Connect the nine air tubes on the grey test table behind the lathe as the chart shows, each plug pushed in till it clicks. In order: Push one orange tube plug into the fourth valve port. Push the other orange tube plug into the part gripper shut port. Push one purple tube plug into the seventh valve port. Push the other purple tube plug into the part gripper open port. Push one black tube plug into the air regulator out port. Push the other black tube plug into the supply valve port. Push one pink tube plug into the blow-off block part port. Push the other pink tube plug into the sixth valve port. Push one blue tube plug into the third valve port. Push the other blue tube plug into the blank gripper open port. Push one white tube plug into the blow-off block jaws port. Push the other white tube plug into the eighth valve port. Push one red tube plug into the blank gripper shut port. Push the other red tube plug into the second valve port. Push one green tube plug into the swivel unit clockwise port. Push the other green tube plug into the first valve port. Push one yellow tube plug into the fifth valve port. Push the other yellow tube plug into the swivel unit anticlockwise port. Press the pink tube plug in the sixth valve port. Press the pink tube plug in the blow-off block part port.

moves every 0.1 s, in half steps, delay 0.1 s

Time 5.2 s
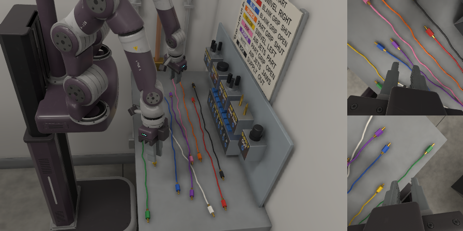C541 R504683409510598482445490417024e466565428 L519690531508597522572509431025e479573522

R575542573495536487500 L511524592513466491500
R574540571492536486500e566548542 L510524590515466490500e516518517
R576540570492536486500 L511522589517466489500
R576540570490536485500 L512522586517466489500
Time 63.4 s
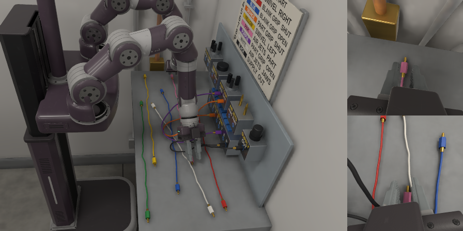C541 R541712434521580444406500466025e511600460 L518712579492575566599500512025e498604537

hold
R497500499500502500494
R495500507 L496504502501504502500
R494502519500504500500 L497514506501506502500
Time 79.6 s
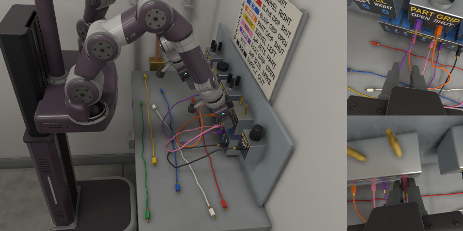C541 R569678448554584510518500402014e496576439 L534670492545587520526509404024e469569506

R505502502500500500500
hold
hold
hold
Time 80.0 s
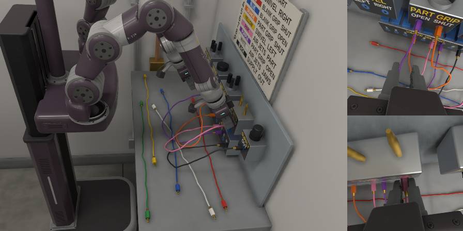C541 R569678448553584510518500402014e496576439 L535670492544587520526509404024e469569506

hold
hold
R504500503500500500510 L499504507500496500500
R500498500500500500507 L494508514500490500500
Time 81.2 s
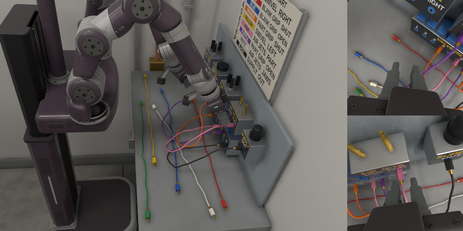C541 R562670444556583502505499400021e484571439 L528678507536585538562509422024e472573506

R460526463496540497500 L474526545503464496500
R459528461496540497500e467532502 L476526545501462497500e511510499
R457526462496540497500e481520503 L474524545501462497500e523514501
R457526462496540497500e493512504 L474526545503464496500e524516503
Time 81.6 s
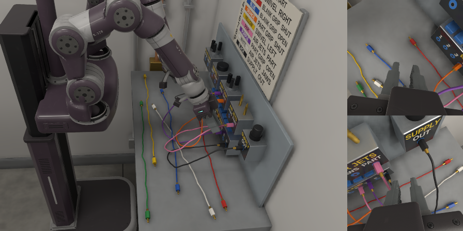C541 R554674436556582484477497403021e474578439 L523684516527584547580508441024e475576506

R459526461496540497500e503510505 L474524545503464496500e523518506
R459526461496540497500e508510507 L473524546503462496500
R458526464496542497500e517506507 L472524545503462496500
R458526464496542497500e524504507 L473526544503464496500
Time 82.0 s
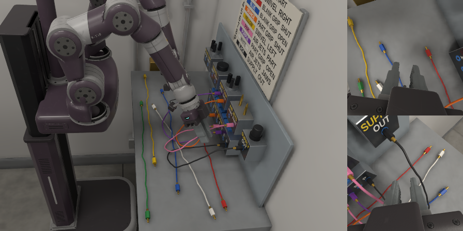C541 R546680428551580468450497413021e474580440 L518689525515583554593506465024e480580507

R457526462496540497500e527508508 L473526544501464497500
R457526462495540496500e525510505 L473526544501462497500
R458526464495540496500e521518505 L472524545502462495500e517512511
R458526464495540496500 L473526542502464495500
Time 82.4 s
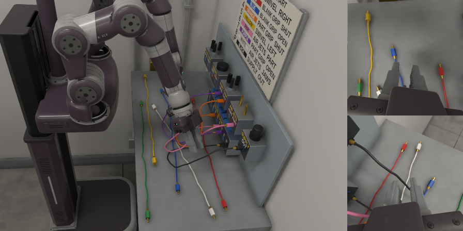C541 R538686420541578453427497432021e479582441 L513695535501582557600505491024e486584510

R459530465496540497500 L475532538503464496500
R460532467496540497500 L479540532503464496500
R466542471496540497500 L486550521501468497500
R469550476497540495500 L492554511501476497500
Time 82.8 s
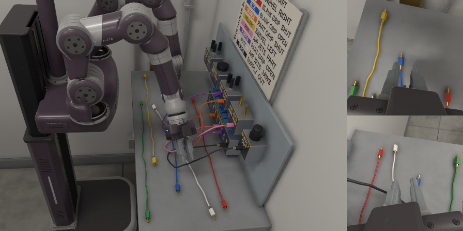C541 R529692413528576441411498455021e483587442 L508702542488581558598501518024e492590515

R478562485498536496500 L496544505501484497500
R485566492498530496500 L496528500
R492554498499518498500 L497514499
R494536501499508498500 L497504499500500500500
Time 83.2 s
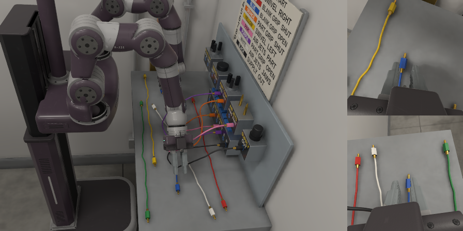C541 R525705409513574434402499480021e492599443 L507711544482581556595500531024e497599516

R496516502
hold
hold
R500506496500504500500 L494506506500502500500
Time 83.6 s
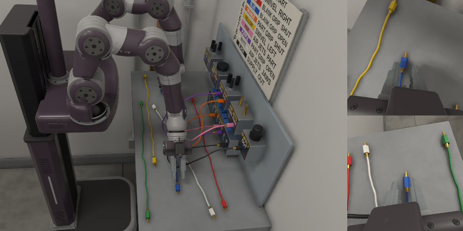C541 R525710409511574433401500484021e494603443 L507712544482581556595500531024e497599515

R500514491500510500500 L492512511499504498500
R501524488502512499500 L491522516499506498500
R501528488502512499500 L492526518499506498500
R500528491 L492528511498504501500
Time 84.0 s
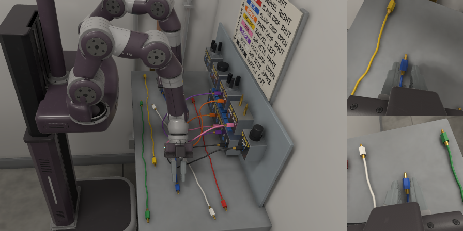C541 R525713407507574433401500489021e496606443 L506714546484581556596500528024e498601516

R498522496 L496524505
R498514501500500500500 L498516501500502500500
R498506501 L498508501
R498502501
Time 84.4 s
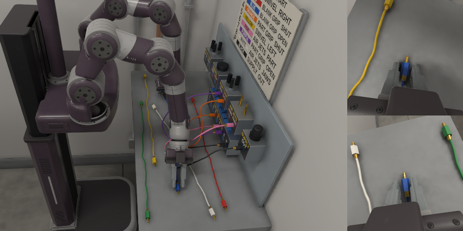C541 R525718406505574433400500493021e499611442 L505720547484581556596501527024e499605517

L498500501
hold
hold
R498498501500500500479 L498498501500500500477
hold
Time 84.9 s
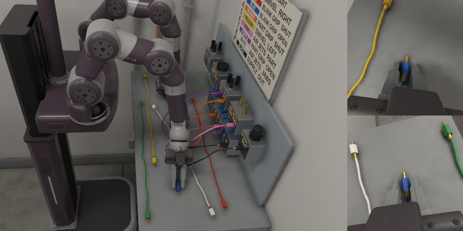C541 R525718406505574433400500493021e499611442 L506720547485581556597500526024e499606517

hold
hold
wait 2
R496486500502500499500 L497486499499500498500
R491474500 L496472500
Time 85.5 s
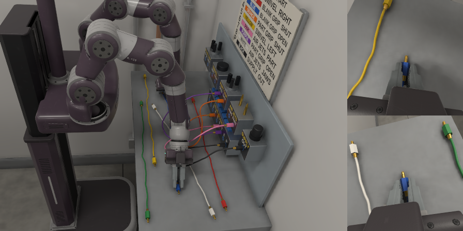C541 R525718406505574433400500493014e499611442 L506720547484581556597500526015e499606517

R481456503504498500500 L491452505497502499500
R471444509505494502500 L489438513495506498500
R454440525508492502500 L490438528493510499500
R443446542509490504500 L490444541491512500500
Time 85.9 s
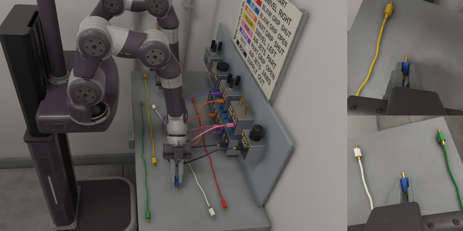C541 R522711407506577436400500490014e493602441 L505711548487583555597499524015e495596519

R448450551512484505500 L493450542490518498500
R461450555513478507500 L498450535488524499500
R477446555513474507500 L503446523489530501500
R493444554515470508500 L507442512489534501500
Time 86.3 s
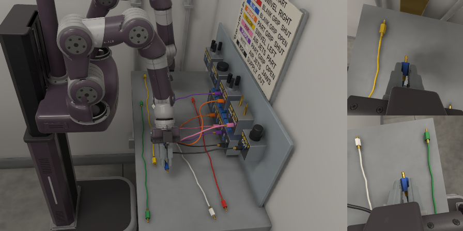C541 R512700417512581443402499478014e481589444 L504701556495587549599500511015e486584528

R501444552515468508500 L507442505487536500500
R501444554514466509500 L509444504487536500500
R505454561512466510500 L516452505489536501500
R510468570511466508500 L522462507490536503500
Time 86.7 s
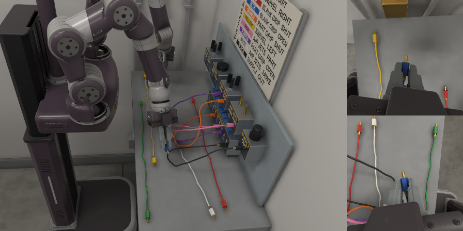C541 R512688428520587455410498456014e470577444 L506689558506591540599500485015e475573532

R516484577508464507500 L531474506492536502500
R519494583506464506500e538474541 L536484508495538503500e493492508
R521498586505464504500 L540488508496538502500
R520502589505462504500 L541488510498538501500
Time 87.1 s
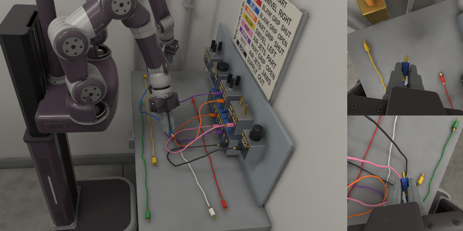C541 R514684443525590465424496435014e471572448 L512683559514594532592500460015e471568535

R519500587502462504500 L540488508500540500500
R518498588500462500500 L537484505501540497500
R518498588499462498500 L537484505501538497500
R518500588496462497500 L540486506503538496500
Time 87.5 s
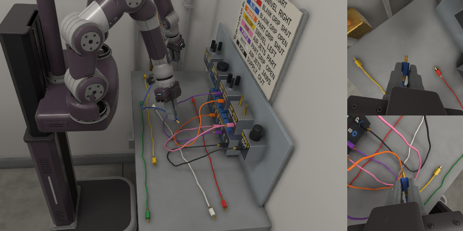C541 R519684462531591473444495417014e474572456 L521681561522594526577500436015e472568537

R518500588495464496500 L540486506504538495500
R518498588496464493500 L537486505505538493500
R517498586495464491500 L536486503506538490500
R513498584496464488500 L534484504506538490500
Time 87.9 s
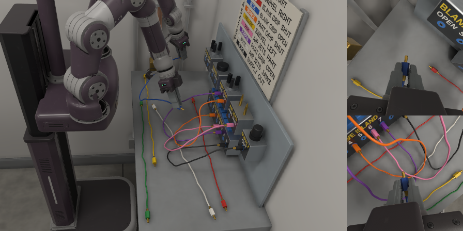C541 R523684480540589479466493406014e474575465 L529679562531593521556499417015e473567540

R515498583495464487500 L534484504505536488500
R517500579495466487500 L533486503504534486500
R527514567497468486500 L530490502504532486500
R539528552497472486500 L526496502505528488500
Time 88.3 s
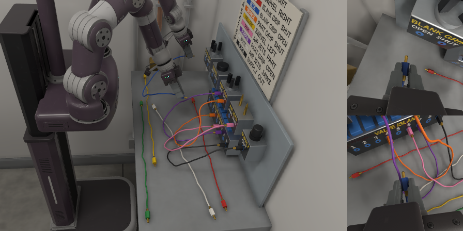C541 R526684497551585486489490401014e473579473 L537676563544589514533499405015e474567542

R555548530497478486500 L521502500503522489500
R567562512500484487500 L517508498502516487500
R573570502501488488500 L512512498502512490500
R569568497502490490500 L511512499502510492500
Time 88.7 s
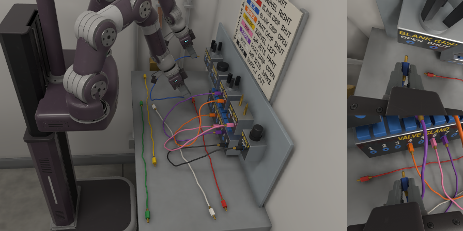C541 R537693505561579493504488401014e479590478 L542677564553585508516499401015e475571545

R559558496501492493500 L508510498502506495500
R548546497 L506508499
R532532496 L504504498
R520520496 L503502496499500498500
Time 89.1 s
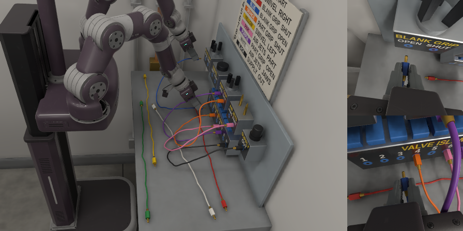C541 R550705504564576496508487401014e487603480 L544680564556582506511500401015e476574546

R510508497
hold
hold
L497498499
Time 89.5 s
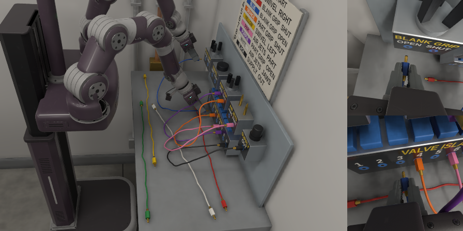C541 R553708504565576496509487401014e489607480 L545680564557582506511499401015e477574546

hold
hold
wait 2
R498498496 L499496494
hold
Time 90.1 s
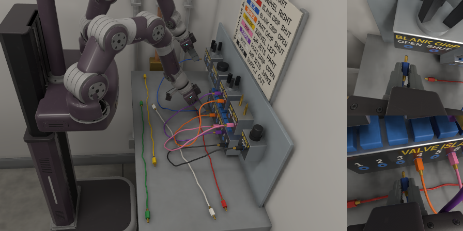C541 R553708504565576496509487401014e489607480 L545680564557582506511499401015e477574546

R500500496
L498498496
R498498496
hold
